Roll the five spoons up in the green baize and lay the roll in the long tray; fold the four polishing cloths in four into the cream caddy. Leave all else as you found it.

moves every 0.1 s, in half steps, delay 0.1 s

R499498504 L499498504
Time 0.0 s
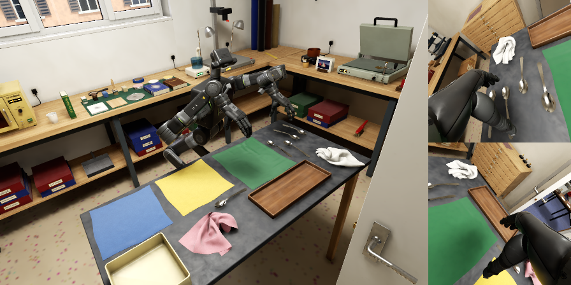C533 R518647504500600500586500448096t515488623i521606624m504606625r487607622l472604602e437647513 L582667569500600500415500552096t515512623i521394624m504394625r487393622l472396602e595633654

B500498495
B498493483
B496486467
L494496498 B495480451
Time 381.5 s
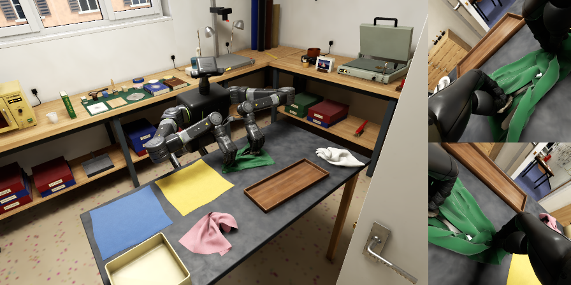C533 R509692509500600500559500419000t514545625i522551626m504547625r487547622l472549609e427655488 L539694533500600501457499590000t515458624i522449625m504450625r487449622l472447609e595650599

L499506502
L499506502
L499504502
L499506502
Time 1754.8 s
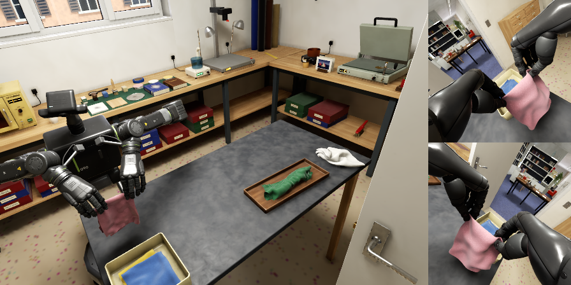C533 R399647395529596500579477443000t514544622i523554626m504553625r487547622l473549610e288621403 L418647409491596473472524593000t514460626i520446627m504447627r487453622l472451609e447624516

R534496461488498491500 L533496463488498493500
R538494455486500491500 L537496458486498491500
R539494453486500491500e530508499 L540496455486498491500
R539494453486500491500e530506501 L541494453486498491500
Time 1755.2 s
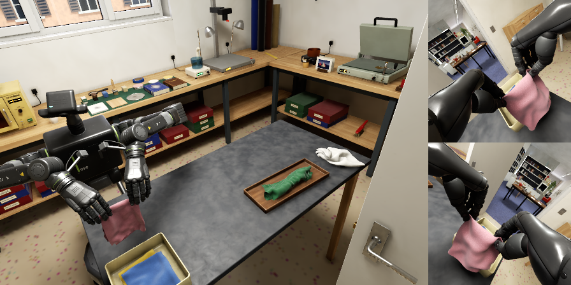C533 R406646388533594494578469445000t514544622i523554626m504553625r487547622l473549610e291623403 L425647401495594466473531591000t514460626i520446627m504447626r487453622l472451609e447625514

R539496453486500491500 L538494455486498491500
R538498455489500489500 L538498457488500491500e492508476
R538498455489500489500 L538500457488500491500
R535500458488500491500 L537500458488500491500
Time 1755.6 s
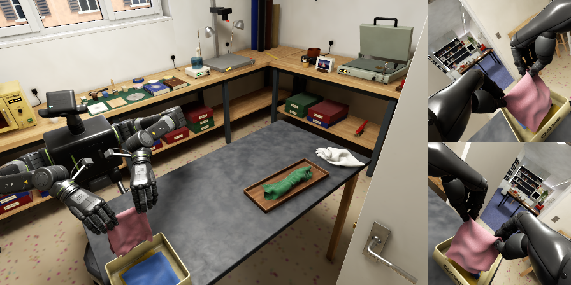C533 R415646377540591486576459449000t514544622i523554626m504553625r487547622l473549610e299625402 L434646390501591458474541588000t514460626i520446627m504447626r487453622l472451609e445628508

R534502460488500491500 L534500460488500491500
R534504460488500491500 L534502460488500491500
R534502460488500491500 L534502460488498491500
R534504460488500491500e537514505 L534504460488498491500
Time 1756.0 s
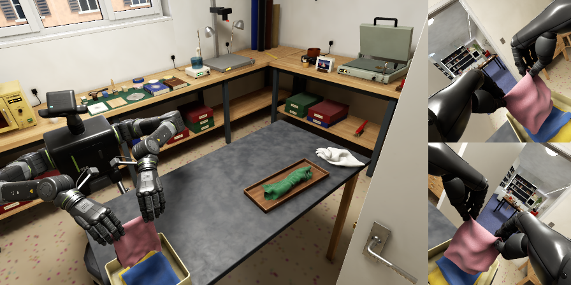C533 R421647369544588480574452452000t514544622i523554626m504553625r487547622l473549610e304628402 L440647383506588452477548585000t514460626i520446627m504447626r487453622l472451609e444630504

R532504461488500491500 L534502461488500493500
R531506463490500492500 L533506463489500494500
R529506468492500493500 L529506468491500495500
R524508471494502493500 L525510473493498495500
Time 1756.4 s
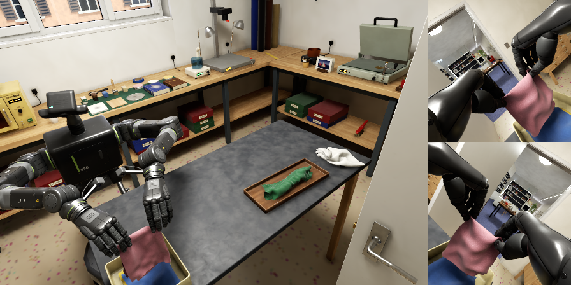C533 R428648361548584475571446456000t514544622i523554626m504553625r487547622l473549610e311631403 L447648374510584446479554581000t514460626i520446627m504447627r487453622l472451609e442634498

R520512475495502496500 L520512475493500495500e486510475
R519514479495500496500 L519516479495500496500e487514478
R518516481495500496500 L518514481495500496500
R515516482 L517516483
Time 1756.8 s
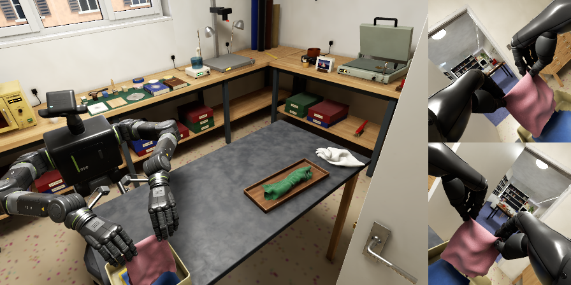C533 R433651355550582472570442457000t514544622i523554626m504553625r487547622l473549610e317635404 L452651369512582444480558579000t514460626i520446627m504447627r487453622l472451609e440637494

R515516484496500499500 L515514484497500497500
R511512487496500499500 L511512487497498497500
R507508492497500497500 L507506492496498499500
R504502495 L506504496
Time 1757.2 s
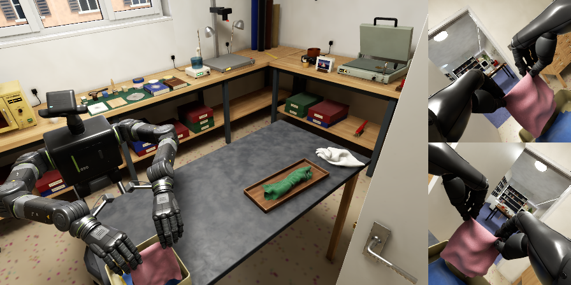C533 R436654351551580470569441459000t515544622i523554626m504553625r487547622l473549610e322639405 L455654365513580442481560578000t514460626i520446627m504447627r487453622l472451609e437641490

L500500500498500499500
hold
hold
hold
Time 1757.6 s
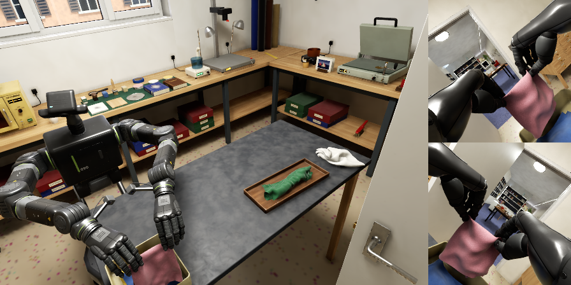C533 R437655351552580470569440459000t514544622i523554626m504553625r487547622l473549610e323640406 L456654365514580441481560578000t514460626i520446627m504447627r487453622l472451609e437641490

hold
hold
L497496503
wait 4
R496502505 L496500505
R495504509 L493504508
R491508512 L491508512
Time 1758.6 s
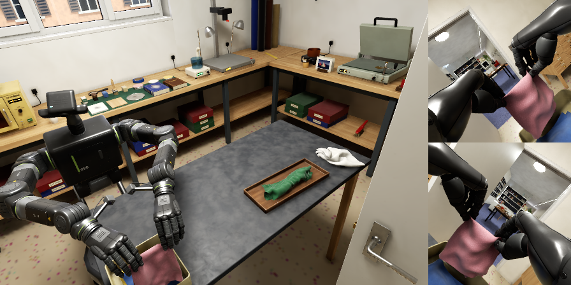C533 R437655351552580470569440459000t514544622i523554626m504553625r487547622l473549610e322640405 L455655365514580441481560578000t514460626i520446627m504447627r487453622l472451609e438641490

R491510514 L489512513
R491514512 L491514512
R492516510 L493516508
R496518505 L497518503
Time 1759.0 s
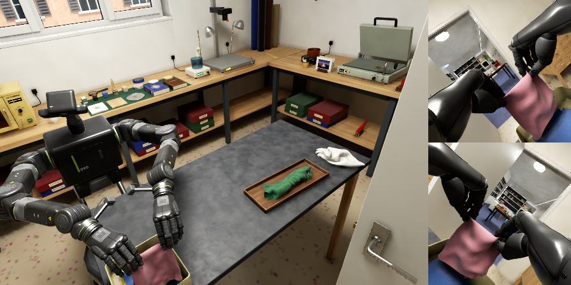C533 R436658353552580470568440459000t514544622i523554626m504553625r487547622l473549610e320640404 L454657367514580441481560578000t514460626i520446627m504447627r487453622l472451609e439642492

R500518500 L500518500
R504518495 L504518495
R505514491 L505516491
R506512489 L508512490
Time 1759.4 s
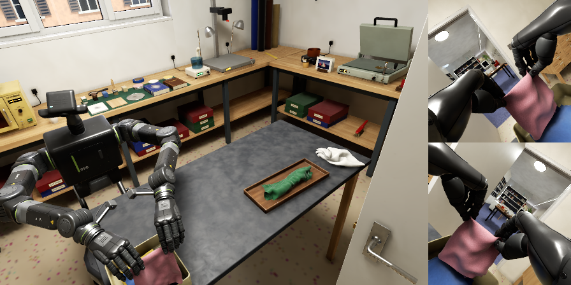C533 R436662352552580470569440459000t514544622i523554626m504553625r487547622l473549610e321643404 L455662366514580442481560578000t514460626i520446627m504447627r487453622l472451609e439644491

R506512489 L506510489
R505512491 L507512492
R505512493 L505514493
R503514497e514508508 L501514496
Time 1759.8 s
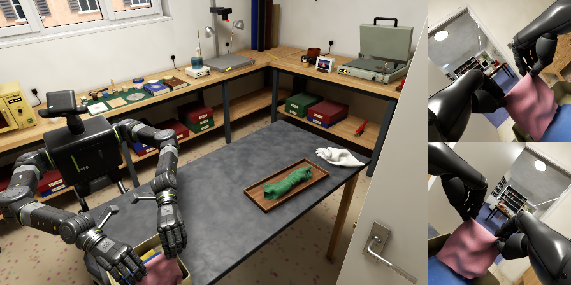C533 R438665349552580470569440459000t514544622i523554626m504553625r487547622l473549610e324645405 L457665363514580442481560578000t514460626i520446627m504447627r487453622l472451609e437646488

R498516499 L498514499
R494516504 L497516503e499506497
R491516507498500499500 L493518506498500499500e502504501
R490518509 L490518509
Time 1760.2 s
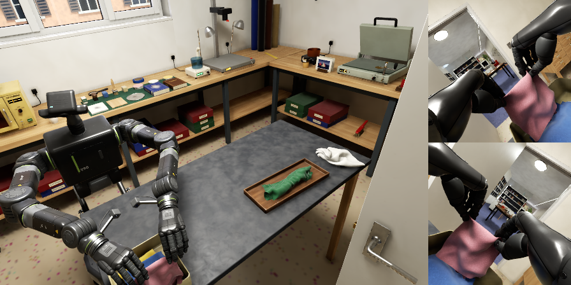C533 R438668349552580470569440459000t514544622i523554626m504553625r487547622l473549610e325645405 L457668363514580441481560578000t514460626i520446627m504447627r487453622l472451609e437647488

R488516510496500499500 L488516510497500497500
R486520514 L486518514
R484518515497500497500 L484518515496500499500
R483516517 L483516517496500499500
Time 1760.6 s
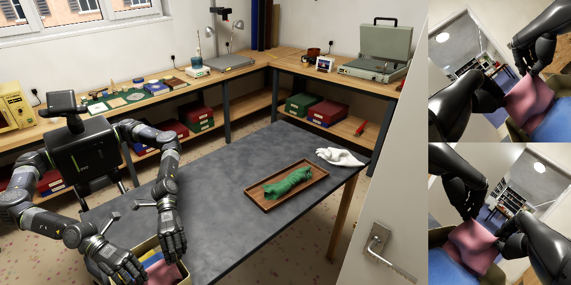C533 R436672350553579468568438460000t515544622i523554626m504553625r487547622l473549610e320648403 L455672365515578440482562576000t514460626i520446627m504447627r487453622l472451609e440650491

R482516519497500497500e475520486 L482516519
R481514521 L482514519497502497500
R481514521496500499500 L482514519497502497500e511522515
R481514521495500496500 L481514521495500496500e511524515
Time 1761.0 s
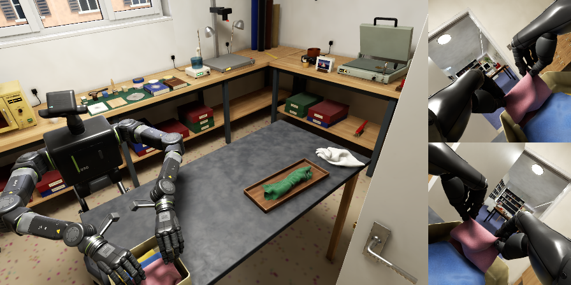C533 R433675354554577466567437461000t515544622i523554626m504553625r487547622l473549610e314652400 L452675368516577438483564575000t514460626i520446627m504447627r487453622l472451609e443655495

R481514521 L481514523e511526517
R481516523497500497500 L481514523496500499500e511532517
R483512523497500497500 L481512521497500497500e509530516
R481514521494500498500 L481514521495500496500e509530516
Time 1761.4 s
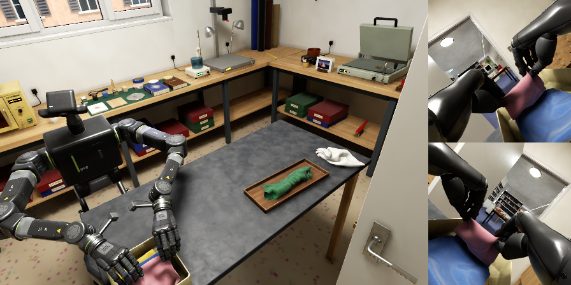C533 R430678357555575465565434463000t514544622i523554626m504553625r487547622l473549610e310657399 L449678371517575436484566574000t514460626i520446627m504447627r487453622l472451609e445659498

R483512522 L481512521
R484512520497500497500 L483512522496500499500
R484508520497498497500 L486508520496500499500
R484510520 L484510520497500497500
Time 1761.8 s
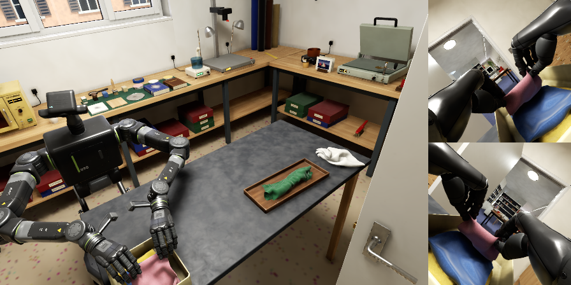C533 R427681361557573463564432464000t514544622i523554626m504553625r487547622l473549610e306662397 L446680375519573435485568572000t514460626i520446627m504447627r487453622l472451609e447664502

R484508520496500499500 L485508518497500497500
R486510520 L485510518
R484508520497500497500 L484510520496500499500
R485508518 L484508520
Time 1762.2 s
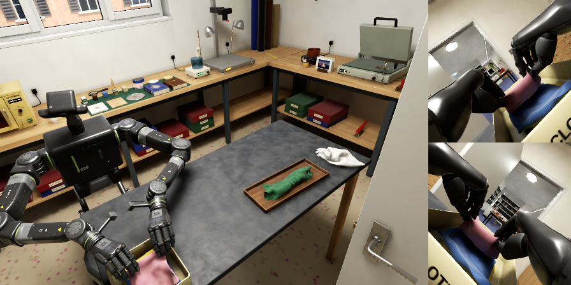C533 R424683365557572461564431466000t514544622i523554626m504553625r487547622l473549610e302667397 L443683378520572433486569571000t514460626i520446627m504447627r487453622l472451609e448669505

R485510518497500497500 L487508518496500499500
R488506515 L490506515
R491504512 L491504512
R495500507
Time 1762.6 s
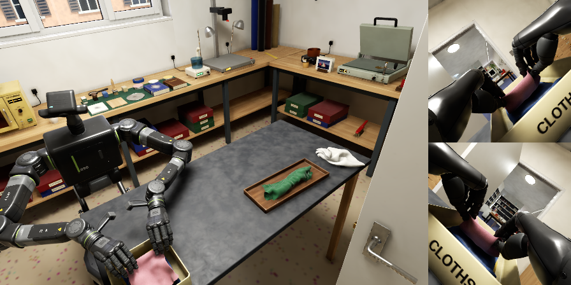C533 R422685367559570460562429467000t515544622i523554626m504553625r487547622l473549610e299671397 L440685382520570432487571569000t514460626i520446627m504447627r487453622l472451609e449673507

hold
hold
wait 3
R499496502 L500498500
hold
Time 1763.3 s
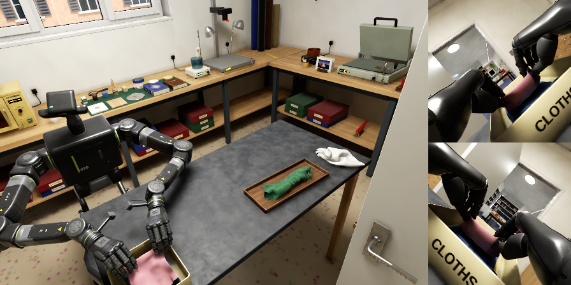C533 R421685368559571460562429467000t515544622i523554626m504553625r487547622l473549610e298671397 L440685382520570432487571569000t514460626i520446627m504447627r487453622l472451609e449673508

R500496500
hold
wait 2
R497496503 L497498503
R496496505 L496496505
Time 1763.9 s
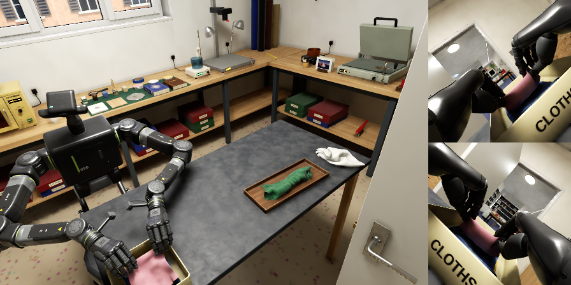C533 R422685368559571460563429467000t515544622i523554626m504553625r487547622l473549610e299671397 L440685382520570432487571569000t514460626i520446627m504447627r487453622l472451609e449673508

R495496509 L495496509
R492494510 L494494511
R491494514 L491494512
R489494513 L491494514
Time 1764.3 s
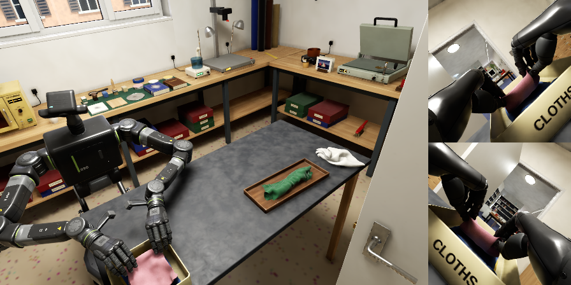C533 R421685369559571460563429467000t514544622i523554626m504553625r487547622l473549610e298671397 L439685383520570432487571569000t514460626i520446627m504447627r487453622l472451609e449673508

R489494513 L490494515
R489494513e492492499 L490494515
R491494514 L491494514
R491494512 L492494510
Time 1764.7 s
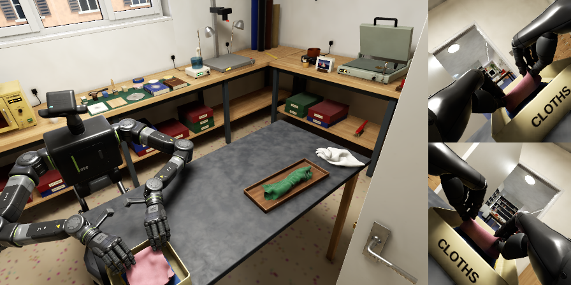C533 R419684371559571460562429467000t515544622i523554626m504553625r487547622l473549610e296671397 L438684385520570432487571569000t514460626i520446627m504447627r487453622l472451609e450673510

R495496509 L493496508
R495498507
L499498504
L499498504
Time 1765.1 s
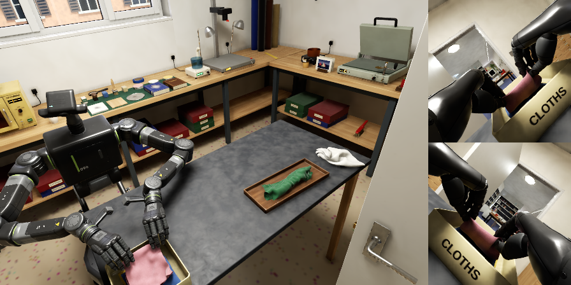C533 R418684373559570460562429467000t514544622i523554626m504553625r487547622l473549610e295670397 L437683386520570432487571569000t514460626i520446627m504447627r487453622l472451609e450673511

hold
hold
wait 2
Rt504524487i497481491m501491495r500502500l499502500 Lt505464482i499521490m501511494r500499500l500499500
Rt502510496i498492496m500499498r500508500l499507500 Lt503482492i500509496m501502497r500492501l499494501
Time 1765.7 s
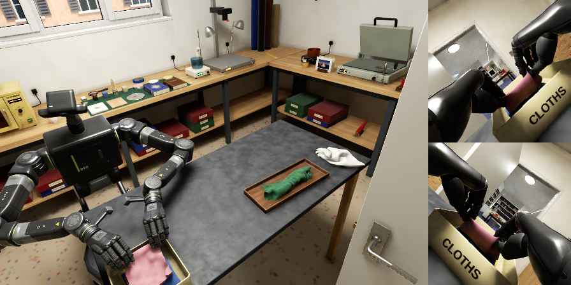C533 R418684373559571460563429467000t514544622i522555626m504553625r487547622l473549610e295670397 L437684387520570432487571569000t514460626i520446627m503447627r487453622l472450609e450673511

Rt501492501i499505499m500508499r499515500l499514500 Lt501503498i500495499m501492499r499483502l499485501
Rt501485502i501509499m500511500r500513500l500512500 Lt500511499i500488500m501490499r500487500l500484500
Rt501483503i500509499m500510500r500509499l500509500 Lt500513499i500489498m500490499r501492499
Ri500507500r501506500l500507500 Lt500511500i500493499r501496499l501495499
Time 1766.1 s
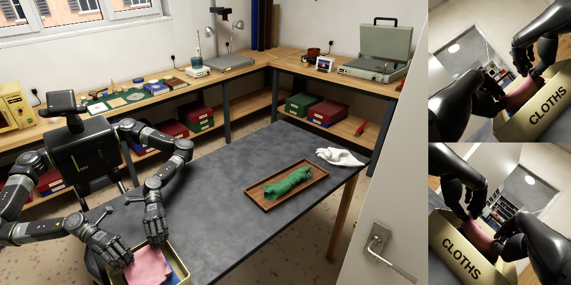C533 R418684373559571460563429467016t515532624i521563625m504563625r487561622l472562610e295670397 L437684387520570432487571569015t515467624i521436626m504437625r487438622l472435610e450673511

Rt500496501i500502500m500501500r500504500 Lt500504500i500499499m500498500
Rt500501500
Ri500499500
Lt500499500
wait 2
R499496502 L499496502
R497494503 L497494503
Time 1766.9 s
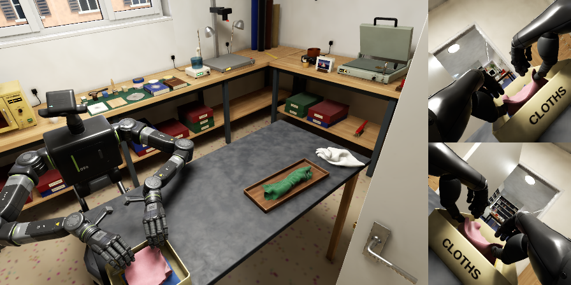C533 R418684373559571460563429467020t515529624i521564625m504564625r487565622l472567610e295670397 L437684387520570432487571569021t515471624i521435625m504435625r488435622l472433609e450674511

R495492507 L495492507
R492488510 L494488511
R489484513 L492484514
R486480514 L490480515
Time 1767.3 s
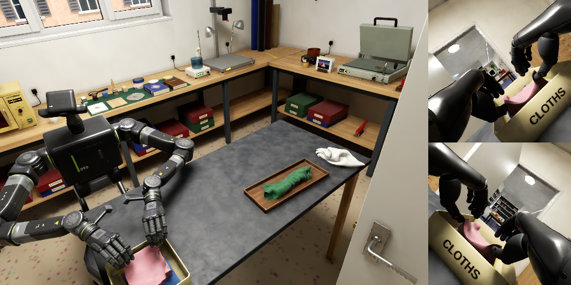C533 R417682374559570460562429467020t515529624i521564625m504564625r487565622l472567610e294669396 L436682388520570432487571569021t515471624i521435625m504435625r488435622l472433609e451673512

R486474514503500503500 L489474517504502501500
R486468514505500504500 L491468518506500502500e509464505
R486462510508500507500 L494462517509500505500
R484460509510498508500 L494460517510500508500
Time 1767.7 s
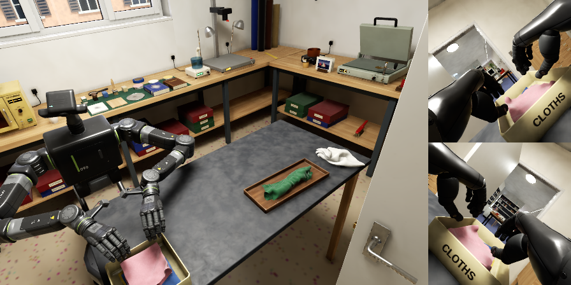C533 R414678376557572462564431465020t515530624i521564625m504564625r487565622l472567610e292666396 L434677391519572434486569571020t515471624i521435625m504435625r488435622l472433609e452669513

R483454504513500511500 L498456516515500510500
R484454503518500513500 L503454516519500511500
R484452498522500517500e502426501 L505450515522500515500
R482452496525500520500 L508452514525500518500
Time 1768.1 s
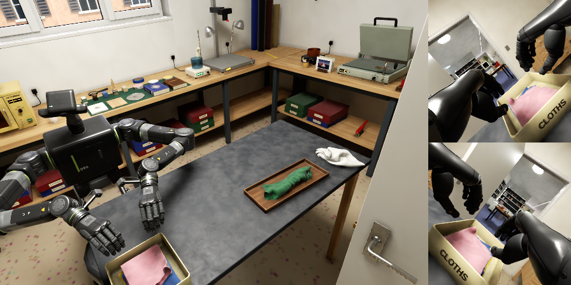C533 R411670377552580470569440459020t515530624i521564625m504564625r487565622l472567610e291657395 L434670394514580442481560578020t515471624i521435625m504435625r488435622l472433609e453659514

R482452491526502521500 L510452512526498521500e493432491
R483456489528504521500 L513456511528496521500
R483464487526508521500 L517462511527492519500
R485470484525512520500 L520470510527488519500
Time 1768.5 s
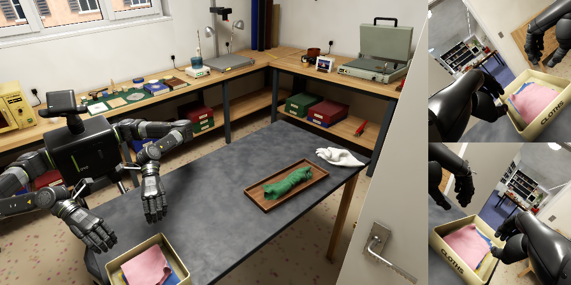C533 R407661375537592486575461447020t515530624i521564625m504564625r487565622l472567610e293642397 L437661397502592460472539588020t515471624i521435625m504435625r488435622l472433609e452645512

R486474480523516519500 L523476507524484515500
R488478481520516516500 L521480506520484514500
R489484483515514512500 L519484505517486511500
R492488488510510508500 L513488505512490509500
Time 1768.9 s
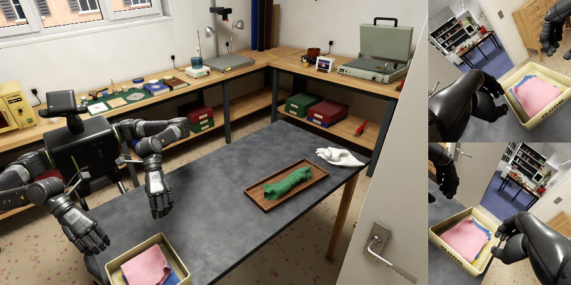C533 R405658372527596495573476436020t515530624i521564625m504564625r487565622l472567610e297637398 L441658398496596472461524589020t515471624i521435625m504435625r488435622l472433609e449640508

R495494496506506507500
R498496499 L501496503502498501500
hold
hold
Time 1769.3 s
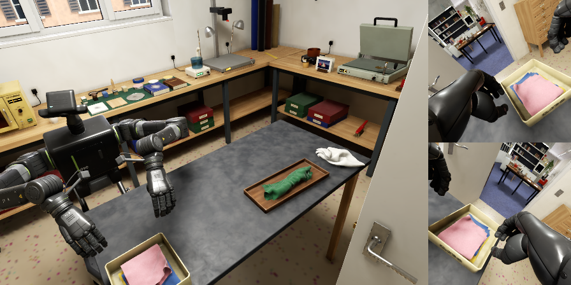C533 R404657370523597498571482432020t515530624i521564625m504564625r487565622l472567610e299636399 L442657399495597476457519588020t515471624i521435625m504435625r488435622l472433609e448639507

hold
B500501500
B500504500
B500509500
R500498504 B500514500
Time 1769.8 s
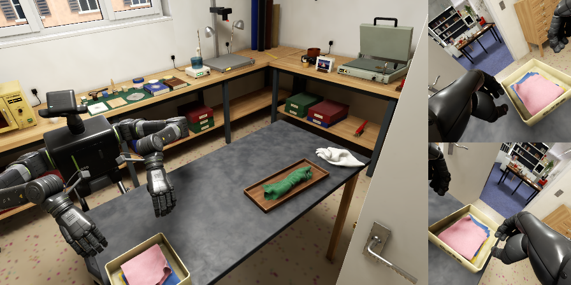C533 R404657371524597498571481432020t515530624i521564625m504564625r487565622l472567610e300636399 L443657399495597477457519588020t515471624i521435625m504435625r488435622l472433609e448639507

B500518500
B500523500
B500528500
B500532500
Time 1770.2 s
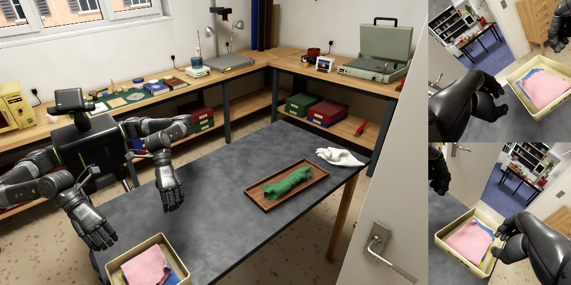C533 R411657376524597498571481432020t515530624i521564625m504564625r487565622l472567610e306636404 L450657404495597476457519588020t515471624i521435625m504435625r488435622l472433609e455639511

B500536500
B500539500
B500544501
B500548501
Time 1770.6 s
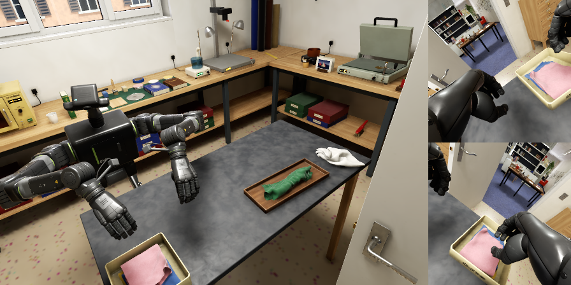C533 R424657385524597498571481432020t515530624i521564625m504564625r487565622l472567610e318636412 L463657414495597476457519588020t515471624i521435625m504435625r488435622l472433609e467639520

B500551500
B500554500
B500557500
B500560500
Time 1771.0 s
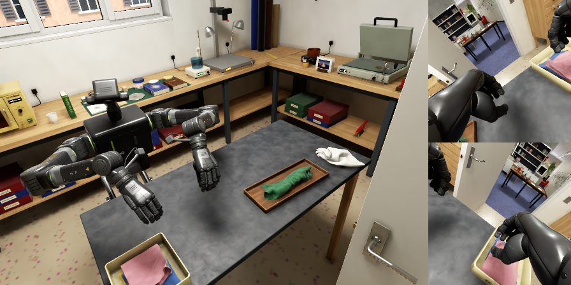C533 R443657399524597498571481433020t515530624i521564625m504564625r487565622l472567610e336636425 L481657427495597476457519588020t515471624i521435625m504435625r488435622l472433609e485639533

B500562500
B499566501
B499568501
L500496504 B500569500
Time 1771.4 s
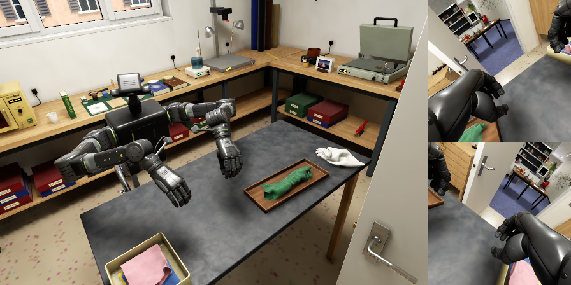C533 R465657415523597498572481433020t515530624i521564625m504564625r487565622l472567610e358636441 L504657444495597476457519588020t515471624i521435625m504435625r488435622l472433609e506639549

B500570500
B500572500
B500572500
B500573501
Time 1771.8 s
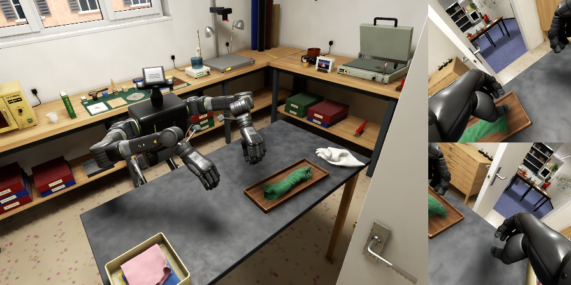C533 R494657436523597498571481433020t515530624i521564625m504564625r487565622l472567610e389636464 L532657464495597476457519588020t515471624i521435625m504435625r488435622l472433609e538639572

B500573501
B500573500
B500573500
B500573500
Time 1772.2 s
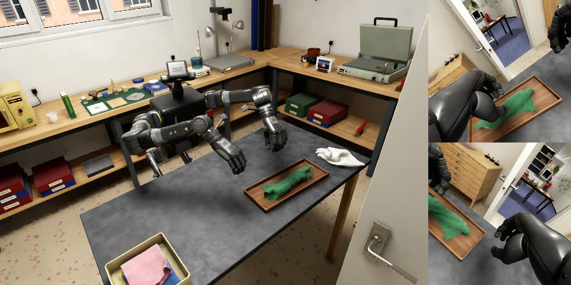C533 R520657455523597498572481433020t515530624i521564625m504564625r487565622l472567610e415636483 L558657484495597476457519588020t515471624i521435625m504435625r488435622l472433609e563639591

B500571500
B500571501
B500568501
B500566500
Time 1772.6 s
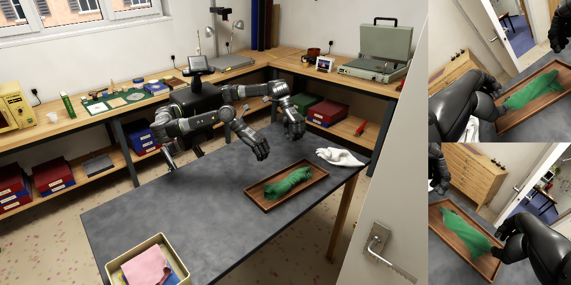C533 R545657474523597498572481433020t515530624i521564625m504564625r487565622l472567610e440636501 L583657502495597476456519588020t515471624i521435625m504435625r488435622l472433609e588639610

B500566500
B499563500
B499561500
B500557501
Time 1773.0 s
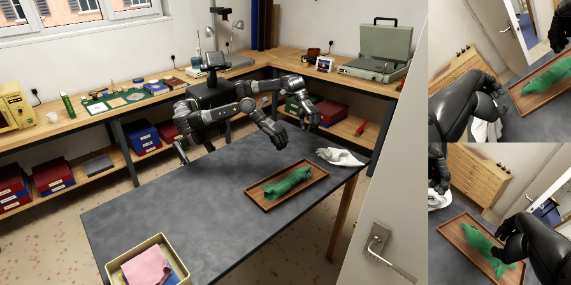C533 R564657488523597498572482433020t515530624i521564625m504564625r487565622l472567610e456636514 L602657517495597476457519588020t515471624i521435625m504435625r488435622l472433609e605639622

B500554501
B500550500
B500547500
B500543500
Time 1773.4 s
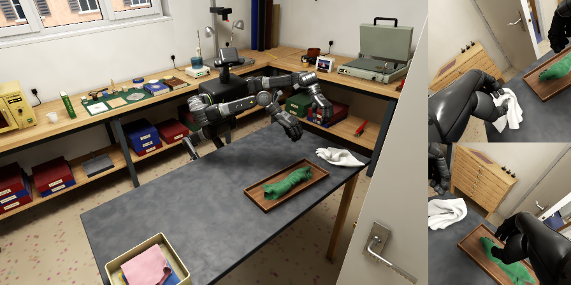C533 R585657503523597498572482433020t515530624i521564625m504564625r487565622l472567610e480636531 L623657532495597476456519588020t515471624i521435625m504435625r488435622l472433609e628639640

B500539500
B500535500
B500531500
B500527500
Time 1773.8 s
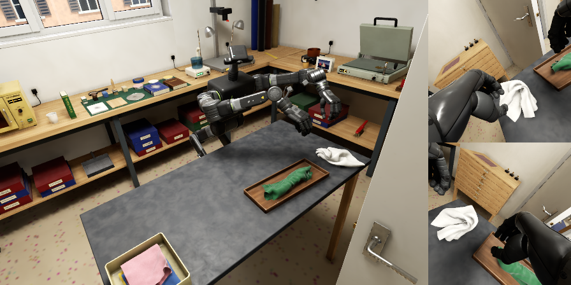C533 R596657512523597498572481433020t515530624i521564625m504564625r487565622l472567610e490636538 L635657540495597476456519588020t515471624i521435625m504435625r488435622l472433609e638639647

B500523500
B500518500
B500513500
B500508500
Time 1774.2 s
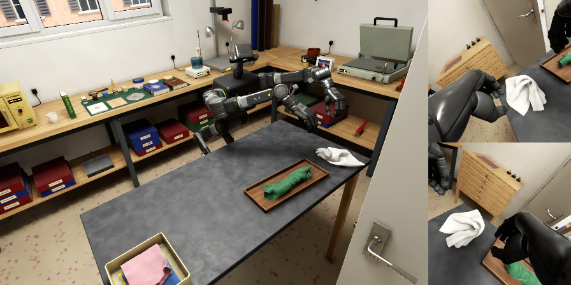C533 R604657517523597498572481433020t515530624i521564625m504564625r487565622l472567610e498636544 L642657546495597476456519588020t515471624i521435625m504435625r488435622l472433609e646639653

hold
hold
hold
hold
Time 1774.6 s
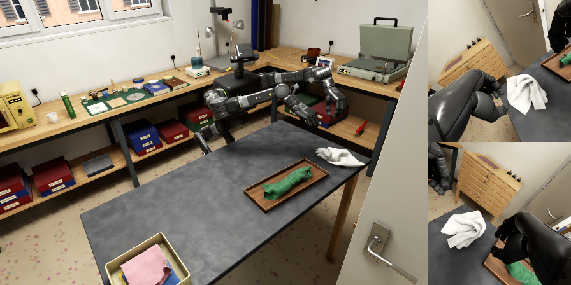C533 R604657518523597498572481433020t515530624i521564625m504564625r487565622l472567610e500636545 L643657546495597476456519588020t515471624i521435625m504435625r488435622l472433609e648639654

hold
R505500504t500498500i500502500m500502500r500502500l500502500 L500498513499500504500t500503500i500498500m500498500r500497500l500497500
R511504506499500502500t500494500i500506500m500506500r500505500l500505500 L498496523497502507500t500508500i500492500m500492500r500491500l500491500
R520510510500502504500 L498496544493502512500t500509500m500492500
